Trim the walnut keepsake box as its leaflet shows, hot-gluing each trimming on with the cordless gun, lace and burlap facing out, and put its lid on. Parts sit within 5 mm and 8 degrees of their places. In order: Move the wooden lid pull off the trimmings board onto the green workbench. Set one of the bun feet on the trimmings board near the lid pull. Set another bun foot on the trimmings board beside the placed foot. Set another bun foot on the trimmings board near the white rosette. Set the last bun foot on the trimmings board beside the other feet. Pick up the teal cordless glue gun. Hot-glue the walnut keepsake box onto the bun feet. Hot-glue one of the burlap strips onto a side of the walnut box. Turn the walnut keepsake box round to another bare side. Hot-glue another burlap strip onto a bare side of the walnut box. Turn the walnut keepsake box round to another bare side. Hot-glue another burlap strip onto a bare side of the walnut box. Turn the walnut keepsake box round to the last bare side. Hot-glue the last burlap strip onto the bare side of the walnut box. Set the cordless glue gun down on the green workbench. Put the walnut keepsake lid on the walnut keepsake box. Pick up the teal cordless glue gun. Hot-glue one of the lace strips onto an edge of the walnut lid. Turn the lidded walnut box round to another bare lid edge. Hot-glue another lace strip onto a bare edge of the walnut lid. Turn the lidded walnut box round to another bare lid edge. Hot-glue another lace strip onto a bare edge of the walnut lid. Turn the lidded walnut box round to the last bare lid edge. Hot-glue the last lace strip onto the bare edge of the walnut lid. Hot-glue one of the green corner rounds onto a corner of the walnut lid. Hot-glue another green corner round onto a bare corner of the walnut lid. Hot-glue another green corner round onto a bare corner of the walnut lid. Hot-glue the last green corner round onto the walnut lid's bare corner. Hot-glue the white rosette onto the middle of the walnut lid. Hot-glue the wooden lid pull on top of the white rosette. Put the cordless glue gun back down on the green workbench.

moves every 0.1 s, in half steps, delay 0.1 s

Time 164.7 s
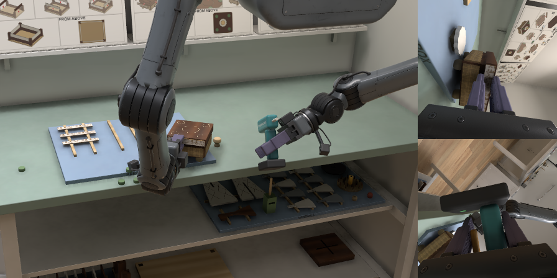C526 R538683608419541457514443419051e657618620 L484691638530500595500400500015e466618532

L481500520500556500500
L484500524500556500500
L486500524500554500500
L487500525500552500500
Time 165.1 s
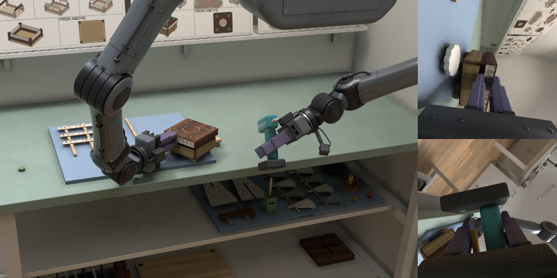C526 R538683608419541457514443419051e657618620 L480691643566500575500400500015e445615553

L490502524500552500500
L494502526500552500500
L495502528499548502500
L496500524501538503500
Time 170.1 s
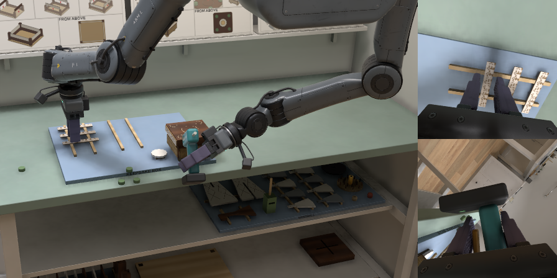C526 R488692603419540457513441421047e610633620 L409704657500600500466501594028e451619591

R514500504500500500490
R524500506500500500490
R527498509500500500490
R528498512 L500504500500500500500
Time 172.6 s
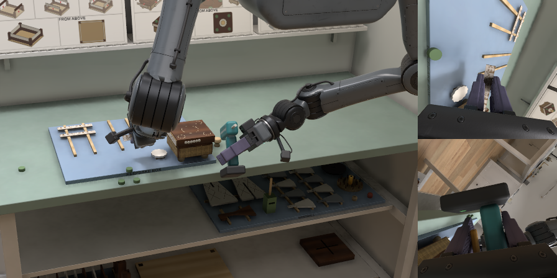C526 R519686607419540457513441420051e643626619 L460687635473551581474415545016e486610514

R595478507 L605490466551496519500
R567484506 L604508474545498523500
R537492505 L605522483537500526500
R513496501 L586526492527500524500
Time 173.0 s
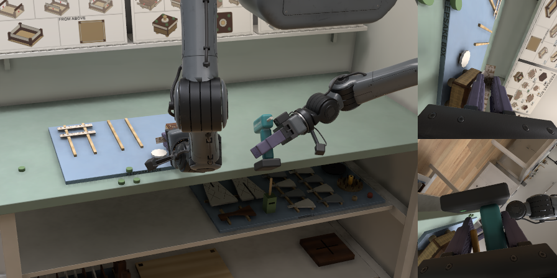C526 R537683608419540457513441421051e656619619 L483687628466515593488401512016e504614519

R503498499 L562524498518500520500
L535516499510500513500
L513506501
R499500502500498500500
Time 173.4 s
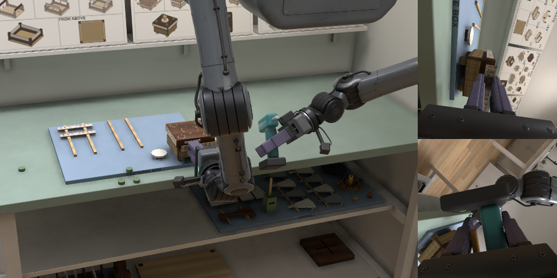C526 R538682608419540457513441421051e657618619 L495691628465500594501400500016e510618526

hold
hold
L498500506500502500490
L496500514
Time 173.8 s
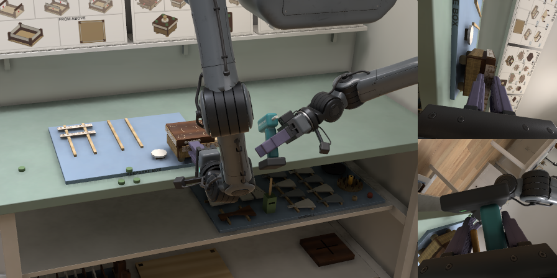C526 R538682608420540456514441421051e656618620 L495691628466500594500400500016e509618526

L492498525
R500498500 L490498528499502497500
L490500528
L493500523
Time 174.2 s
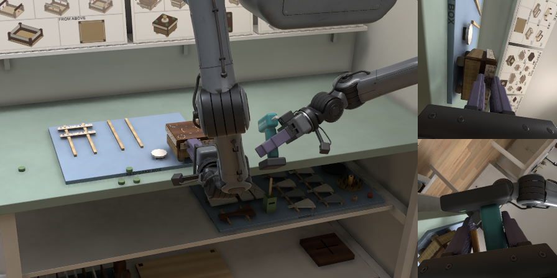C526 R538682608420540456514441421051e656618620 L493691633467500594500400500015e508620528

L496500516
L496500509
hold
L498500504
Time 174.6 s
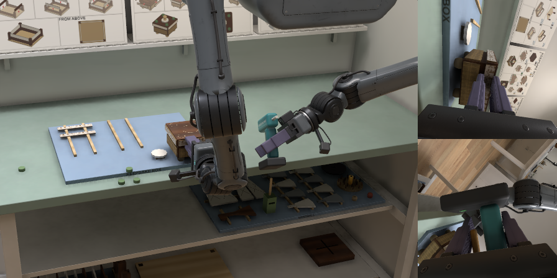C526 R538682608420540456514441421051e656618620 L492691636467501594499400500015e507620530

L499500502
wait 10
L501500498
L502500496
L502500494
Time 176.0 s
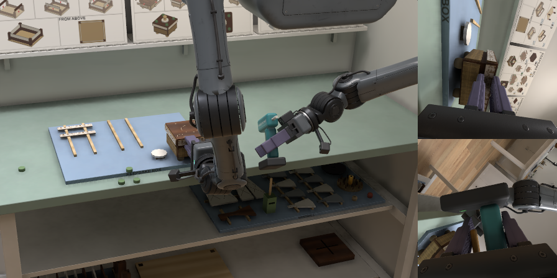C526 R538682608420540456514441421051e656618620 L492691636467501594500400500015e507620529

L502500494
L502500494
hold
hold
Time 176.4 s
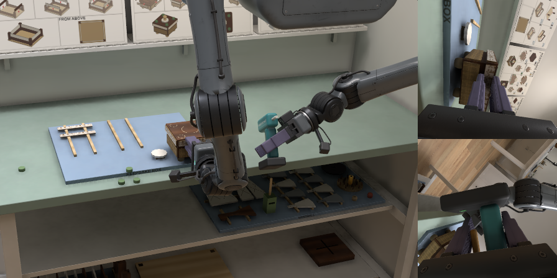C526 R538682608420540456514441421051e656618620 L492691635467501594500400500015e507620529

hold
L496500500500508500500
L491500501500518500500
L481500503500532500500
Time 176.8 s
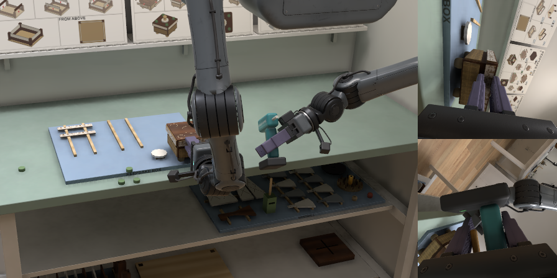C526 R538682608420540456514441421051e656618620 L491691635473501596500400500015e503620528

L478500506502544501500
L475500509502552501500
L474500511500554500500
L475500513499554502500
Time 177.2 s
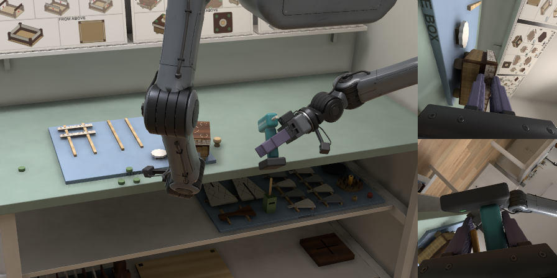C526 R538682608420540456514441421051e656618620 L486691636509500600500400500015e477619528

L476500516499554502500
L477500519500556500500
L479500519500556500500
L482500523500554500500
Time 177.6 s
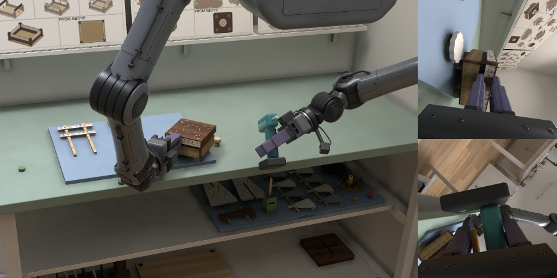C526 R538682608420540456514441421051e656618619 L482691640549500587500400500015e453616541

L486500524500554500500
L487500527500556500500
L488502528500554500500
L490502528501552503500
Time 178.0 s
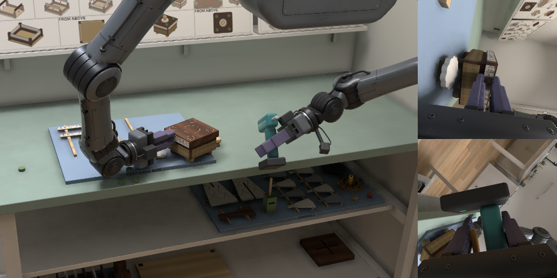C526 R538682608420540456514441421051e656618619 L479691645580499560499400500015e439613568

L494502526499550502500
L495500522499538502500
L498500516501522503510
L501500507502512501500
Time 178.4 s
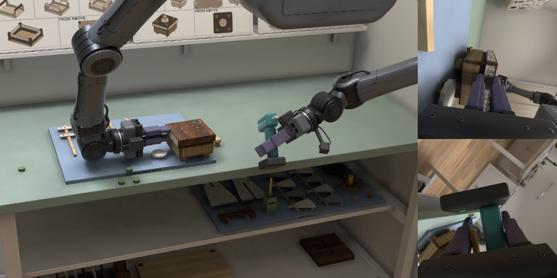C526 R538682608420540456514441421051e656618620 L477691649593500536500400500015e440611591

L501500503500504500500
hold
hold
hold
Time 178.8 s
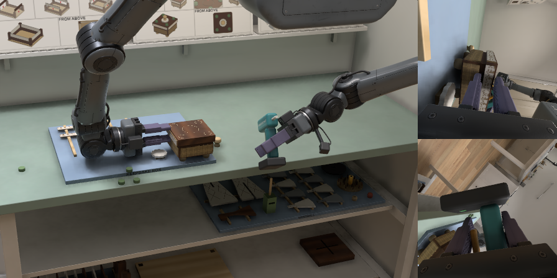C526 R538682608420540456514441421051e656618620 L478691650594500534500400500025e441611592

hold
hold
R484502498500500500507 L493500497
R463506495 L483500495
R430512492 L468502500501494503500
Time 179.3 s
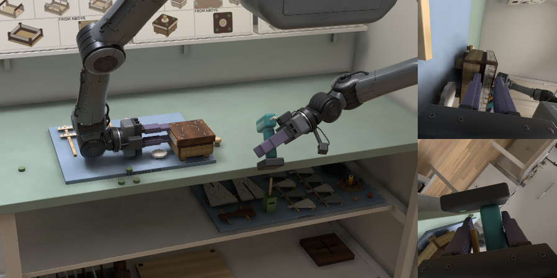C526 R534683608420540456514440421051e653620619 L476691649594500534500400500025e441611592

R404516490 L459504509502484505503
R390518489 L457510525502468510500
R388520488 L458514543503454514500
R389520486 L458516554498446516500
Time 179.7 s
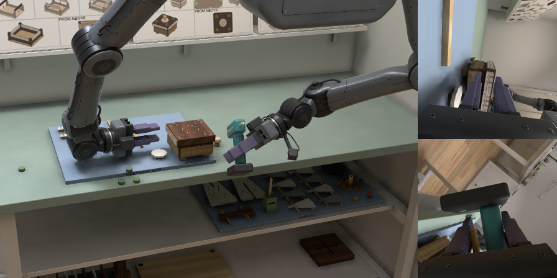C526 R511687605420540456514440421051e633629619 L467693654584505554507400499028e439612584

R390520489 L456514560492442518500
R404516490 L452514558487440521500
R428512492 L451512555483440519500
R460508496 L452510552478442517500
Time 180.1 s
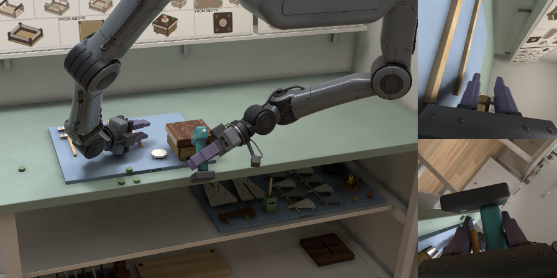C526 R490691602420540456514440421051e613633619 L457696667552522583519403514028e441615565

R485502500 L452510547473442517500e531516441
R497500501 L452508543472444516500
L453508535470446514500
L450504531467446512500
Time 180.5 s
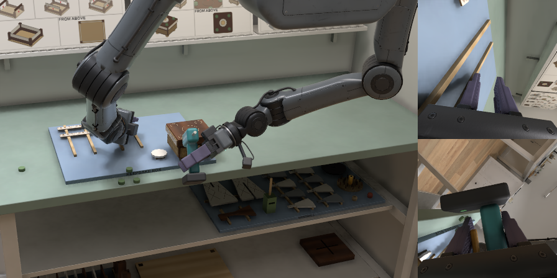C526 R488692602420540456514441421051e611633620 L446698676511544589519411542028e447618556

L452502528465446511500
L450502520464448509500
L448502515461452505500
L444500509458454502500
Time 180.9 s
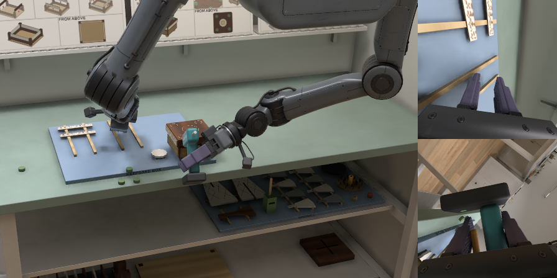C526 R488692602420540456514441421051e611633620 L435699680476567571502428569028e452621561

L440500503455456499500
L435500495454460492500e515510569
L432496487450468484500e518508577
L428496474450478475500e518504586
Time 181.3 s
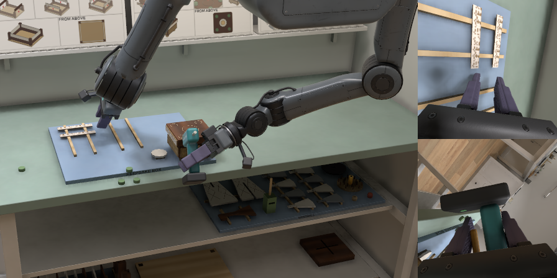C526 R488692602420540456514441421051e611633620 L421698679465587534475456586028e455624576

L428496466454486466500
L436498460460496460500
L448496463468504458500
L468496474478506469500
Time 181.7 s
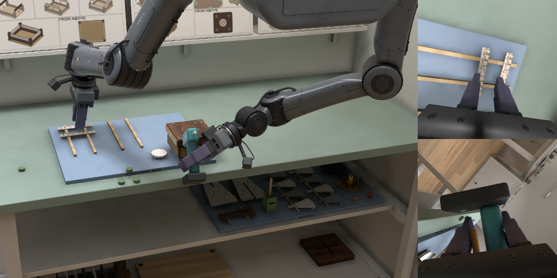C526 R488692602420540456514441421051e611633620 L407698671491600505464492593028e454619597

L484496487490506483500
L495502491495502491500
hold
L497498501
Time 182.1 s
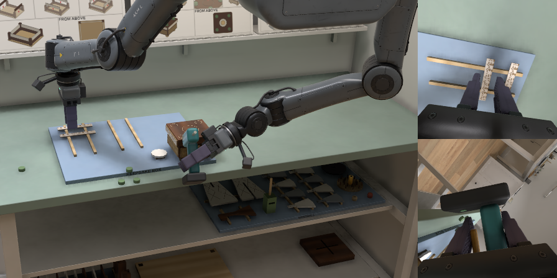C526 R488692602420540456514441421051e611633620 L405697669500600500466500594028e451615602

hold
R500500500500500500490 L500502500
R499500502 L500508500
R498500504502502501500 L498516499
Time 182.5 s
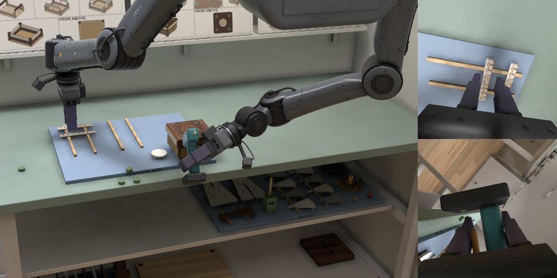C526 R488692602420540456514441421051e611633620 L405698669500600500466500594028e451615602

R498502506 L498528499
R500502504 L500536500
R502500505500500500490 L500530500
R507500503500500500490 L498518499502502501472
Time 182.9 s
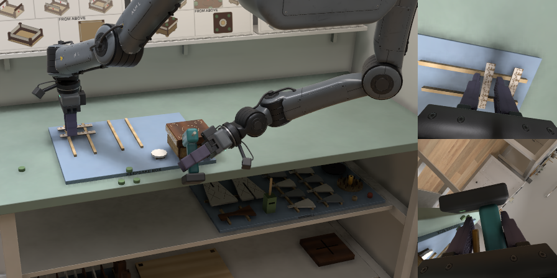C526 R488692603419540457513441420047e611633620 L404704669500600500466500594028e449613604

R514500504500500500490
R521500507500498500490 L501504498500500500500
R526498511500500500490
R528500512
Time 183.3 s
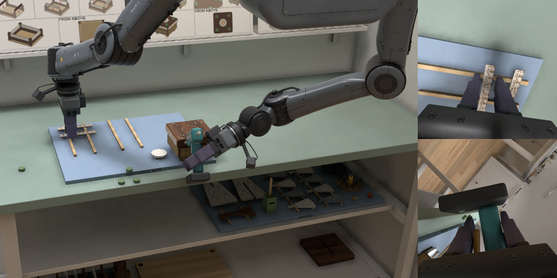C526 R492692605419540457514441420047e615633620 L404705669500600500466500594016e449613604

R526500506 L500504500
R521500507
R513498505
hold
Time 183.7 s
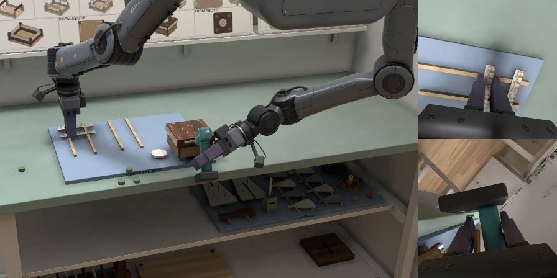C526 R496692607419540457513441420047e619632621 L404705669500600500466500594015e449613604

hold
R500500500
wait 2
R504498502500500500509 L500496500500500500509
R509498504 L503490499502500501500
R519500506 L516484498510498506500
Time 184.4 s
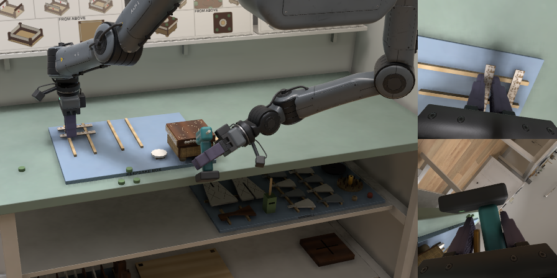C526 R497692607419540457513441420047e620632621 L404704669500600500466500594015e450613603

R523500507500500500509 L534484490517498511500
R520500504 L552492478527498518500e544558384
R512498503500500500509 L565496475536496522500e536546352
R506498500 L576492464544496520500e525524331
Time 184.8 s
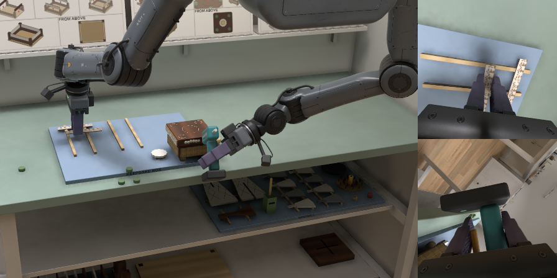C526 R501692608419540457513441420051e623631621 L412702667489598516465481592016e458625579

L588484456551498519500
R504496495 L595476449554500516500
R510490487 L596466442555500514500
R531482487 L590460440554500512500e556466361
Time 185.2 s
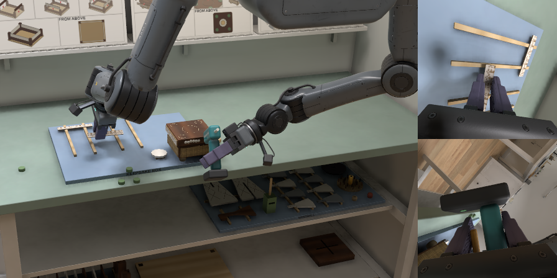C526 R502692607419540457513441420051e625631620 L431698657476584549469445578016e465622542

R561478493 L587460437552500511500e570466384
R589476500 L587460437550498510500
R606476505 L588462435549498512500
R607476508 L591468438548498514500
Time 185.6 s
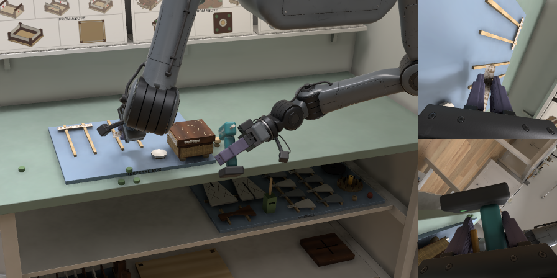C526 R517687606419541457513441420051e642626619 L451689643470557576474418551016e481614520

R599478507499498502500 L597476443547498513500
R573482507 L601486449544500514500
R542490504 L605498457541502517500
R517496501 L602512469535502521500
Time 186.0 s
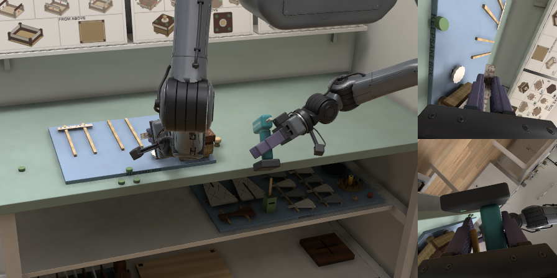C526 R537682608419540457514441420051e656619619 L472685631465526590483404521016e497611515

R504498500 L601526481530502521500
L586530492523504518500
L558524500514504514500
L530514502505502509500
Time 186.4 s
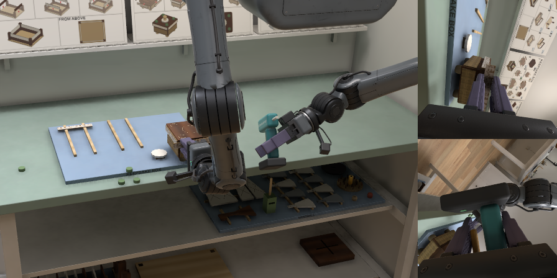C526 R538682608419540456514441420051e657618619 L492690628465502594498400502016e508617525

hold
hold
L500500500
hold
